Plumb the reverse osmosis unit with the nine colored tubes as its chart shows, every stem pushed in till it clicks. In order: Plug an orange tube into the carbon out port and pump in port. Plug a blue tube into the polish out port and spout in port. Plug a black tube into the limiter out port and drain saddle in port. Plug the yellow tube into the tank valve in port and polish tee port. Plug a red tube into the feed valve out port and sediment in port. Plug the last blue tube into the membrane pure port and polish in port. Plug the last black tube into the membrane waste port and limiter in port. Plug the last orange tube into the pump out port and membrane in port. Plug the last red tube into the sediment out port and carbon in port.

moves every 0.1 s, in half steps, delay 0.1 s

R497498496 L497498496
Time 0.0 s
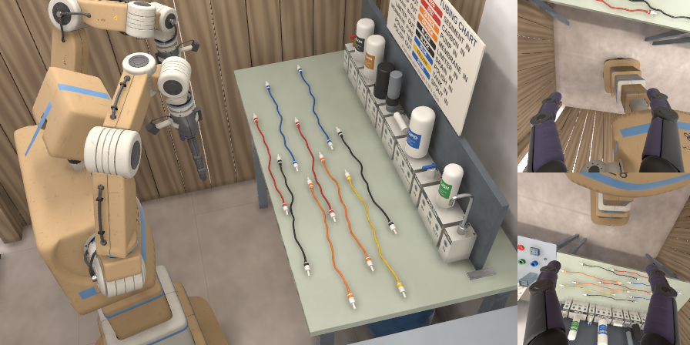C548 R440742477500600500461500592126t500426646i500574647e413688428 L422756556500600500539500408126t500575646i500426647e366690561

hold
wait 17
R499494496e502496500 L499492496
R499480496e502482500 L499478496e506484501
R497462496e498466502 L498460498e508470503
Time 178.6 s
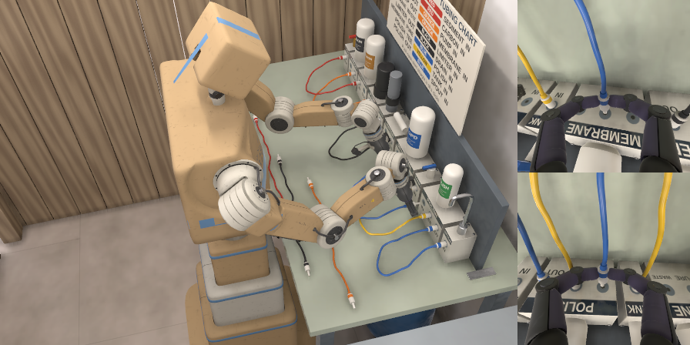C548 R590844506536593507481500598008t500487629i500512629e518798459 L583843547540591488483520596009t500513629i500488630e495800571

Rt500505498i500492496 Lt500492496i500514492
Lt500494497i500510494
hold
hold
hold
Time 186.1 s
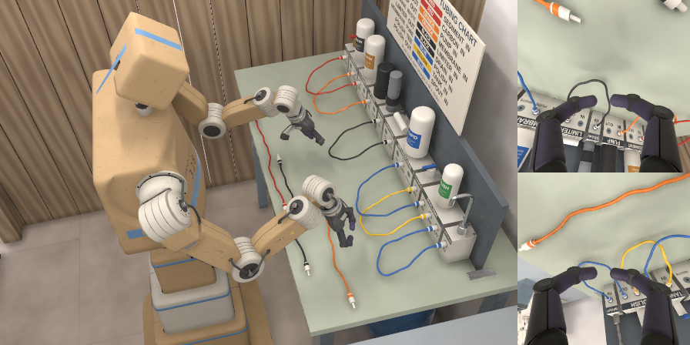C548 R539834476542591502525486596017t500483630i500516630e464808444 L521834574540590513442514580017t500517630i500483631e440808578

B453504500
B463503500
B474502501
B487501500
hold
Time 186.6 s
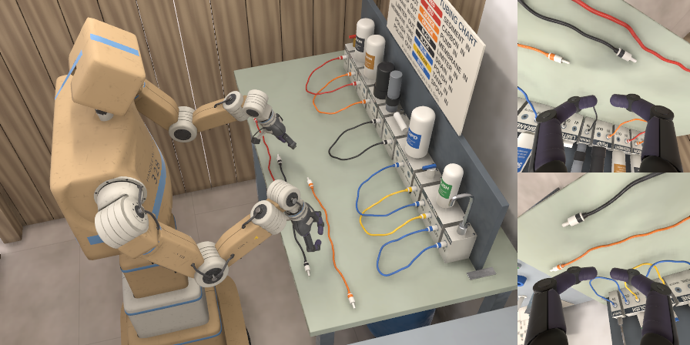C548 R518834474542591502525486596017t500483630i500516630e442808441 L500834572540590514442514580017t500517630i500483631e417808576

hold
hold
hold
hold
hold
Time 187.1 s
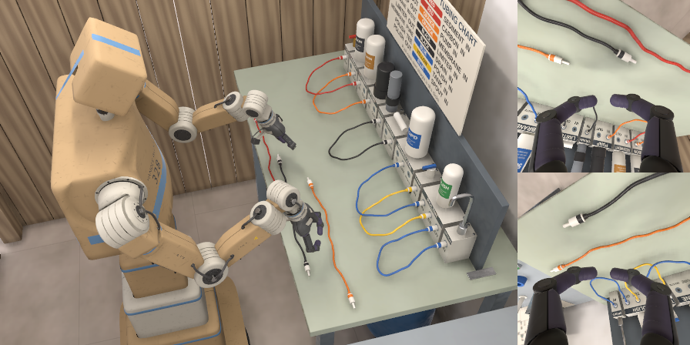C548 R518834474542591502525486596017t500483630i500516630e440808441 L501834572540590514442514580017t500517630i500483631e416808576

R498498500
hold
hold
Rt500499500i500501500 Lt500501500i500499500
R496500499500508500500t500495500i500505500 L496500501500494500500t500505500i500496500
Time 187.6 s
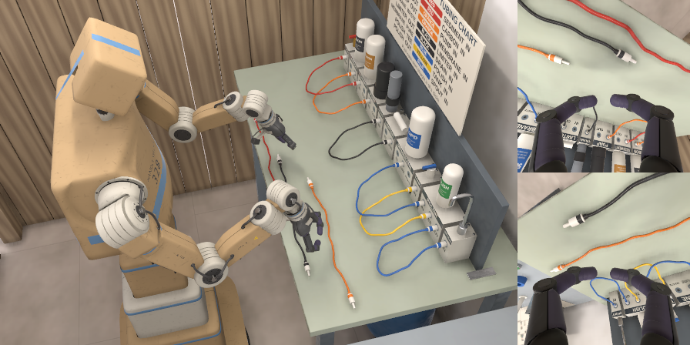C548 R518834474542591502525486596017t500483630i500516630e441808441 L501834572540591514442514580017t500517630i500483631e416808576

R493504497500516500500 L494504501500486500500
R491506493500524500500 L492506503500476500500
R489508494500532498500 L490508503500470498500
R489508494500534498500 L490508503500468498500
R489508494502536500500 L490510503500468500500
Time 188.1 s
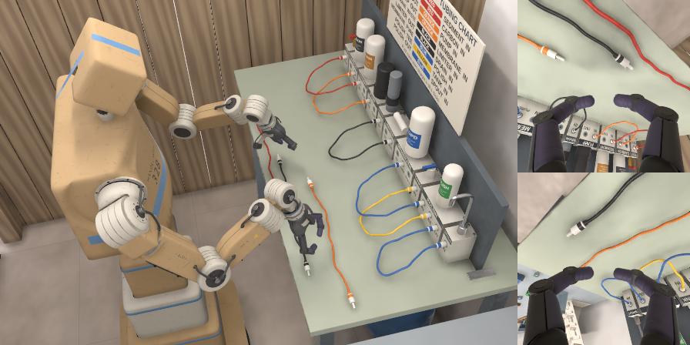C548 R517836473542590493545486588027t500478630i500521630e442807438 L499837573538590521428514568026t500522630i500480631e416807579

R489510494502536500500 L492510503500468500500
R489510494500536500500 L492508503500468500500
R487508494500534500500 L490508503500468500500
R487508494500534500500 L490508503500468498500
R489508492500534500500 L490510501500468498500
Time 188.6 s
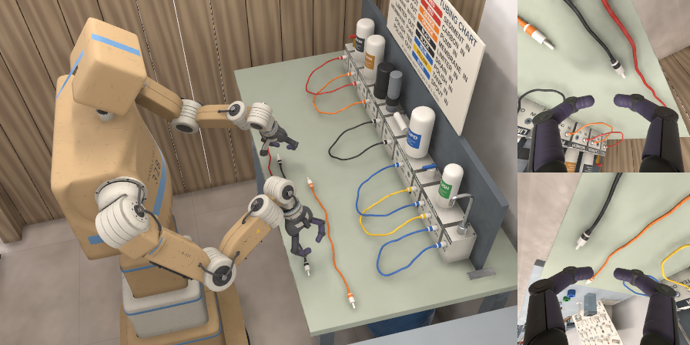C548 R514840471538590480572485568027t500478630i500521630e446805436 L497840574529590532411514542026t500522630i500479631e419805582

R489510494500536500500 L492508501500468500500
R489510494500536498500 L492508503500468500500
R489510494500534500500 L490510503500468500500
R489510494500534502500 L490512503500468500500
R489516494500534502500 L492516503500470502500
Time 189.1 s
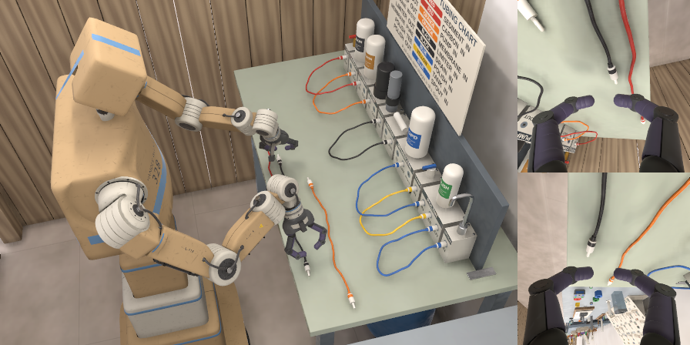C548 R511843468529590468590486541027t500478630i500521630e449803438 L495843575519590539402515513026t500522630i500479631e423802581

R491528493499532508500 L492528503499472510500
R491536495498530514500 L492536503498472514500
R493532495498522512500 L494532501500480512500
R493524497497514508500 L494522501499486510500
R494510499499508506500 L494510499
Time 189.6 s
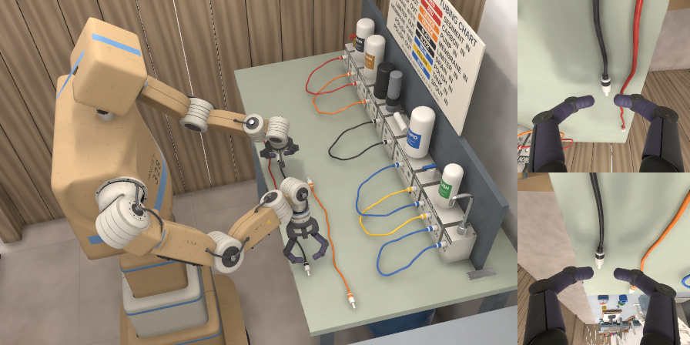C548 R509852467511591461599495516027t500478630i500521630e451800445 L494852576500591541401505489026t500522630i500479631e428798575

R494500499
hold
L498496500
R498500498t500501500 L498498500t500497499i500501499
R497512496498500502500t500504499i500496498 L495512497500500502500t500498500i500502500
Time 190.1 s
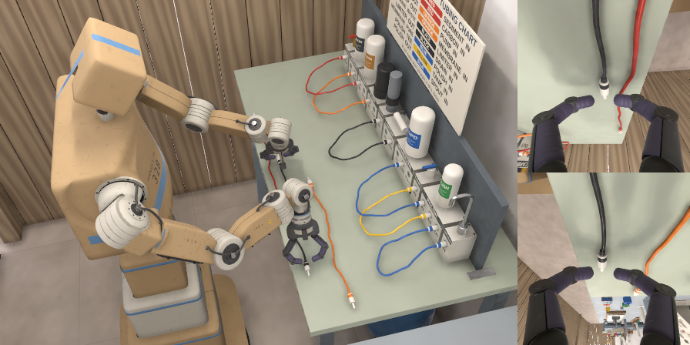C548 R509853467508591460599497513027t500478630i500521630e451799447 L493853576498591541401504487026t500522630i500479631e429797573

R495524495499500504500t500501500i500499500 L493524495501500506500
R497526496t500503499i500495498 L495526497i500501500
R498522498500500502500t500506498i500490496 L496522499498500502500
R496514501t500499501i500501501 L496514499
R496508501t500498502i500503503 L496506501
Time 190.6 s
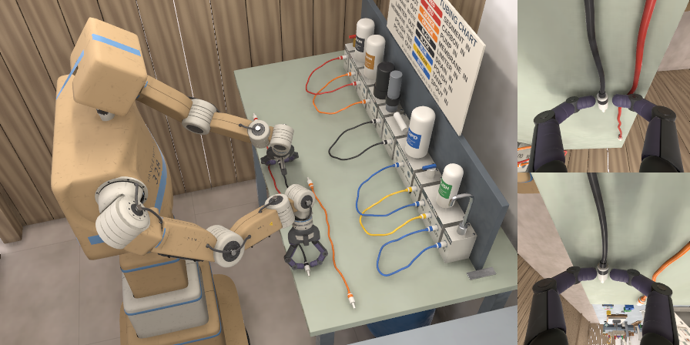C548 R509860466505591459599500513013t500484628i500514628e451798449 L493860575495591541401500487022t500520630i500481631e431796570

Ri500505503 L496504501
hold
Rt500497501i500503501
Rt500497502 Li500499501
Rt500504501i500497501 Lt500496501i500504501
hold
Ri500496501 Li500504501
